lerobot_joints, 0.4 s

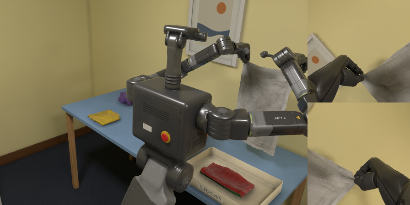R joints 95 51 -59 105 -135 76 -131, 579 -254 1332, 58 -2 -82, 82 -3 58, 0, tips 15 38 124, 21 50 126, 4 48 124, -12 47 121, -28 49 109. L joints 90 10 -54 92 21 -93 54, 588 -1 1332, 58 -3 -81, -81 3 -58, 0, tips 15 -38 125, 22 -53 126, 4 -52 126, -13 -47 122, -28 -49 109. Torso joints 362. Base. Camera -838 -694 1721, 67 63 -40, 70 -71 3
{"right_j1.pos": 94.7, "right_j2.pos": 51.3, "right_j3.pos": -59.4, "right_j4.pos": 105.1, "right_j5.pos": -135.3, "right_j6.pos": 75.9, "right_j7.pos": -130.6, "right_grip.pos": 0, "right_thumb_x.pos": 14.7, "right_thumb_y.pos": 38.4, "right_thumb_z.pos": 124.0, "right_index_x.pos": 21.3, "right_index_y.pos": 49.9, "right_index_z.pos": 125.5, "right_middle_x.pos": 4.4, "right_middle_y.pos": 47.8, "right_middle_z.pos": 124.3, "right_ring_x.pos": -12.4, "right_ring_y.pos": 46.6, "right_ring_z.pos": 121.5, "right_little_x.pos": -27.7, "right_little_y.pos": 48.6, "right_little_z.pos": 109.2, "left_j1.pos": 90.2, "left_j2.pos": 10.0, "left_j3.pos": -54.2, "left_j4.pos": 92.2, "left_j5.pos": 21.1, "left_j6.pos": -92.7, "left_j7.pos": 53.5, "left_grip.pos": 0, "left_thumb_x.pos": 15.4, "left_thumb_y.pos": -37.9, "left_thumb_z.pos": 125.4, "left_index_x.pos": 21.8, "left_index_y.pos": -53.1, "left_index_z.pos": 126.4, "left_middle_x.pos": 3.9, "left_middle_y.pos": -52.1, "left_middle_z.pos": 125.7, "left_ring_x.pos": -12.6, "left_ring_y.pos": -46.8, "left_ring_z.pos": 121.8, "left_little_x.pos": -27.6, "left_little_y.pos": -48.8, "left_little_z.pos": 109.2, "t1.pos": 361.5, "forward.pos": 0.0, "left.pos": 0.0, "turn_left.pos": 0.0}

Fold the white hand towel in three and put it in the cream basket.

{"right_j1.pos": 95.0, "right_j2.pos": 51.0, "right_j3.pos": -59.4, "right_j4.pos": 104.8, "right_j5.pos": -135.1, "right_j6.pos": 76.3, "right_j7.pos": -130.7, "right_grip.pos": 0, "right_thumb_x.pos": 18.7, "right_thumb_y.pos": 68.8, "right_thumb_z.pos": 108.9, "right_index_x.pos": 19.4, "right_index_y.pos": 31.8, "right_index_z.pos": 117.1, "right_middle_x.pos": 4.8, "right_middle_y.pos": 41.3, "right_middle_z.pos": 120.9, "right_ring_x.pos": -12.4, "right_ring_y.pos": 46.6, "right_ring_z.pos": 121.5, "right_little_x.pos": -27.6, "right_little_y.pos": 48.6, "right_little_z.pos": 109.2, "left_j1.pos": 90.3, "left_j2.pos": 9.9, "left_j3.pos": -54.0, "left_j4.pos": 92.2, "left_j5.pos": 21.0, "left_j6.pos": -92.9, "left_j7.pos": 53.3, "left_grip.pos": 0, "left_thumb_x.pos": 18.7, "left_thumb_y.pos": -72.8, "left_thumb_z.pos": 108.7, "left_index_x.pos": 19.4, "left_index_y.pos": -31.2, "left_index_z.pos": 117.2, "left_middle_x.pos": 4.9, "left_middle_y.pos": -43.0, "left_middle_z.pos": 121.2, "left_ring_x.pos": -12.6, "left_ring_y.pos": -46.8, "left_ring_z.pos": 121.8, "left_little_x.pos": -27.8, "left_little_y.pos": -49.0, "left_little_z.pos": 109.1, "t1.pos": 360.0, "forward.pos": 0.0, "left.pos": 0.0, "turn_left.pos": 0.0}
